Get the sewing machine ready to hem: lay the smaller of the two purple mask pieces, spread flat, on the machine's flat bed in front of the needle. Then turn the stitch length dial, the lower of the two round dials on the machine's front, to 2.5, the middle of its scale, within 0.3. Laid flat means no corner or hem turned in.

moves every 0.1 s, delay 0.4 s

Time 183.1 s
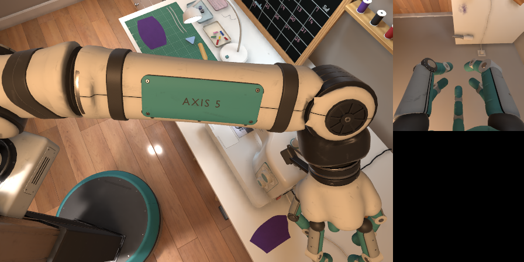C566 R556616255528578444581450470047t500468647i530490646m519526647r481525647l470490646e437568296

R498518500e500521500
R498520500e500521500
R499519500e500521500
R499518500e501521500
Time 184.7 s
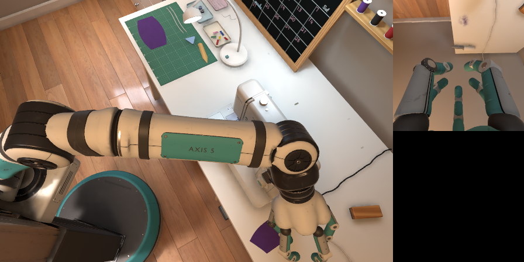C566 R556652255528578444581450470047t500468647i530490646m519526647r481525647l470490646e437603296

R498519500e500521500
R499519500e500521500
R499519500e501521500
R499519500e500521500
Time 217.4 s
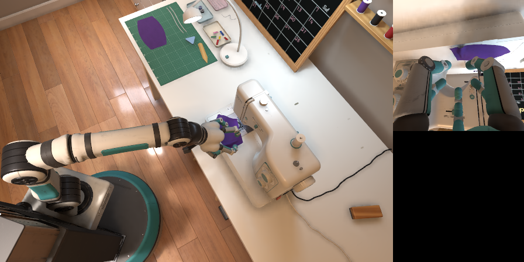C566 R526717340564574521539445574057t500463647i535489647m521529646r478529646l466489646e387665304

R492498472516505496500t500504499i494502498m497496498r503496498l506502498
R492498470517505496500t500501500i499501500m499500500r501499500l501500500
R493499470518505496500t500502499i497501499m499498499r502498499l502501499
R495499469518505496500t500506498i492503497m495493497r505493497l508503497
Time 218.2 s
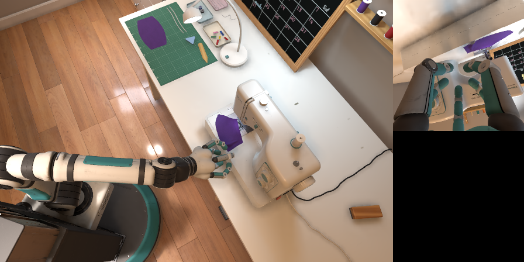C566 R521715322574556538539419544044t500470646i528491646m518524645r483524646l472491646e376664300

R510504470517505496500i504499501
R512505473518505496500
R513506474518505496500
R514505477516505496500
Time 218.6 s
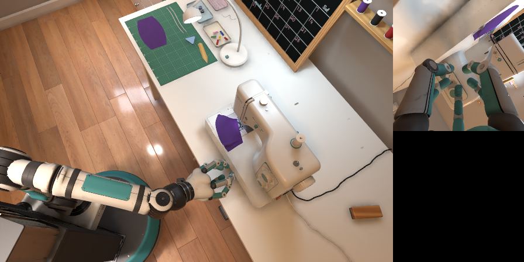C566 R523716308579540546536409518040t500472646i525491646m516522645r484522646l474491645e376664299

R518505487512504497500
R522505499508503498500
R522505507
R518503509
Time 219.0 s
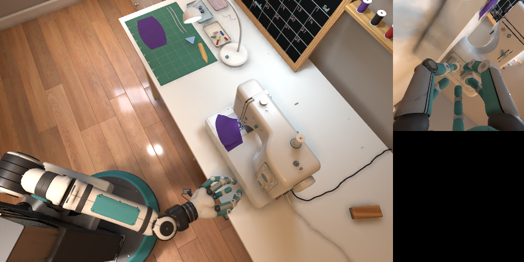C566 R528718296585524548531405491043t500470646i528491646m517524646r482524646l472491646e384665296

R510501506
hold
hold
hold
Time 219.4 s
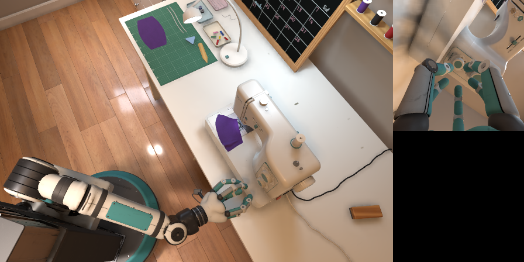C566 R537720295587517547529406481043t500470646i529491646m517524646r482524646l472491646e393667293

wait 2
R507501504
R514503508
R517504510
R516503510
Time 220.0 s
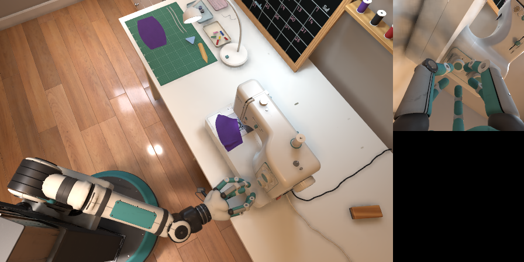C566 R539720296587517547529406481043t500470646i529491646m517524646r482524646l472491646e395667293

R514502508
R511502506501500501500
R509501506
R508500506500500500500
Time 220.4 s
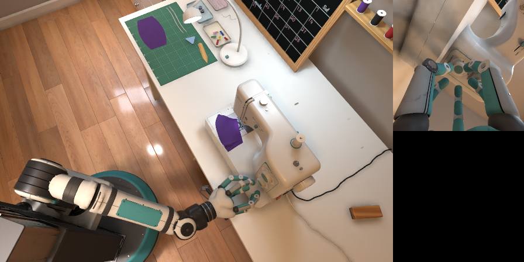C566 R544721299587517547529406481043t500470646i529491646m517524646r482524646l472491646e400669292

R505500504
hold
Rm501501501
hold
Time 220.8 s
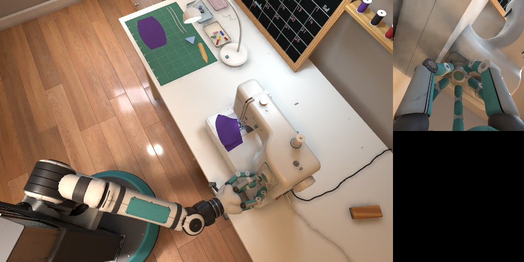C566 R549722302586518547530407480043t500470646i529491646m517524646r482524646l472491646e404670292

Rt500501500i499500500m500501501r501499500l501500500
Rt500504500i496501500m498498501r503497500l504501500
hold
Rt500504500i496502500m498497500r503497500l504501500
Rt500504500i495502500m498497500r502496500l504501500
Rt500504500m498497500r502496500l504501500
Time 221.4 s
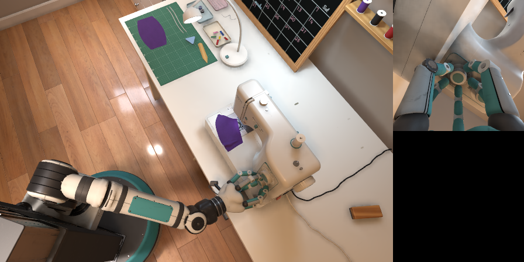C566 R550722302586517547529406481042t500470646i528491646m517523646r482524646l472491646e405671292

Rt500499500i495501500m501501501r499500500l499500500
Rt500505497i492502496m496495497r505494496l508503496
Rt500511494i484505491m491488492r510487491l516505491
Rt500516492i479507486m487482488r514481487l523507487
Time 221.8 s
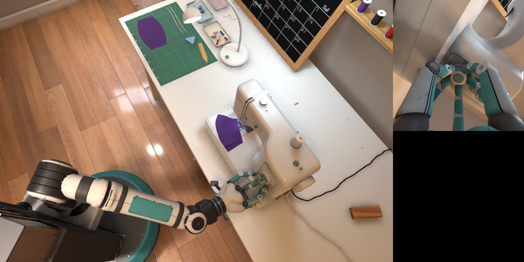C566 R551723302586517547529406481034t500475646i524492647m514520646r486520646l476492647e405671292

Rt500509496i485505492m492488493r509487493l515505493
R499499500504500502500
R499499500508501504500r509487493
R499499500513503507500t500509496i485505492m492488493r510487492l516505492
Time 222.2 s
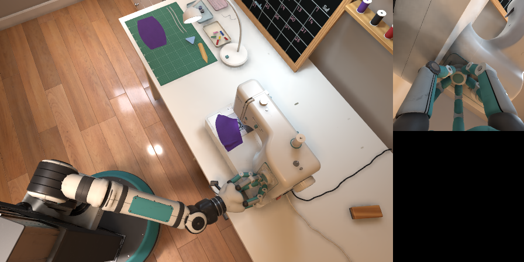C566 R551723302586518547530406481030t500477645i522493646m513519645r486519646l478493646e405671293

R499499500516504509500
R499499500518504509500i484505491m491487492r510486491
R500499500518503509500
R500499500519503510500
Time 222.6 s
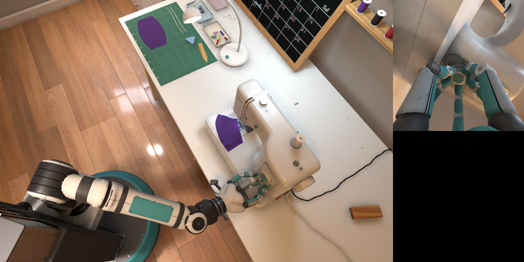C566 R551723302586518547533410473030t500477645i522493646m513519645r487519646l478493646e405671292

R499499500518504510500i486505492m492489493r508487492l514504492
R499499500514504508500
R499499501510503505500i486505493l514503493
R500499501506502502500t500508496m491488493l513503494
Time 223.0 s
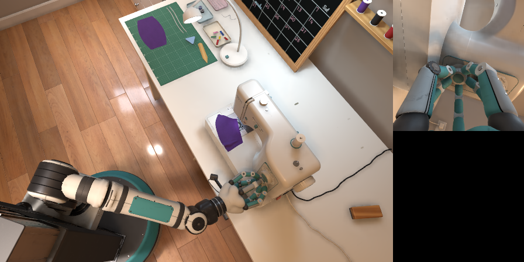C566 R551723302586518548543426449030t500477645i522493646m514519645r487519646l478493646e405671292

Rl512503495
Rt500509496i485505492m491487492r510486491l513503494
R500499500t500511496i483506491m489485491r511484490l515504493
Rt500509496i486505493m491488493r509487492l512503494
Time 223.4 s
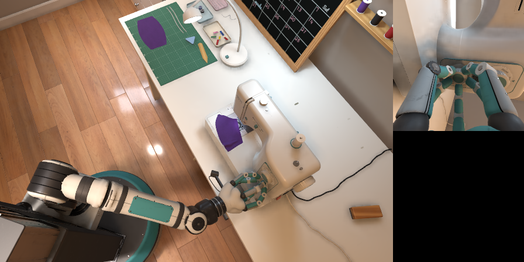C566 R550723302586518548548442435030t500478645i522493646m513519645r487519646l479494645e405671292

Rt500503499i495502498m497496498r503495498l504501499
Rt500499500i500499500m501500500r499500500l499500500
Ri501500500m500501500r500501500
Rt500499500i501500500m500501500r500501500l499500500
Rt500499499m500501499r500501499
R500499501t500497499i502499499m502502499r498502499l497499500
Ri503499500l496499500
Rt500498500i502499500
hold
R498499500t500499501i501499500m501501501r499501500
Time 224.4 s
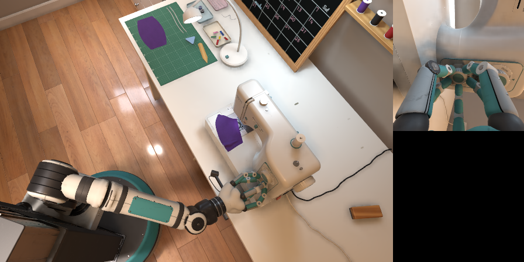C566 R550723302586517547548442434034t500475646i524493646m514521646r486521647l478493645e405671292

R493498497
R486497493t500499501i502500501m501501501l499499501
R481496490t500499501i502500501r499501501l498499501
R479494489t500499501
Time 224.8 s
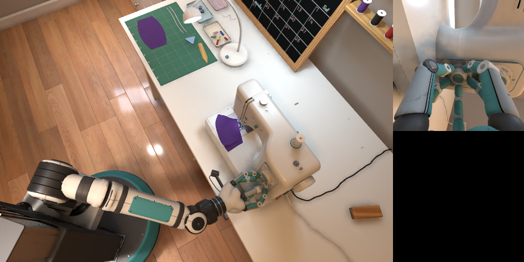C566 R551723302587517547548442434039t500473645i526492646m516522645r484523646l474492645e405671292

R474494487t500499500m501501500
R470493484t500499500
R469493483
R471493485
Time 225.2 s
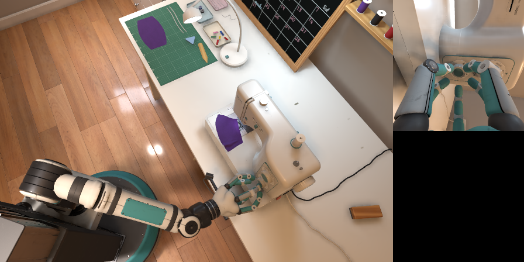C566 R545722299587517547547442434042t500471646i528491647m517523646r483524646l473491646e401669292

R477495488
R485496492
R492498496
hold
